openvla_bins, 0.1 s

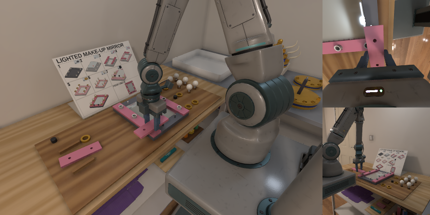R -37 65 664, 0 81 59, 71 41 -57, 44. Base. Camera 534, 0 -81 -59

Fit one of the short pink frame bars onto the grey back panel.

140 120 140 128 128 128 78 128 128 128
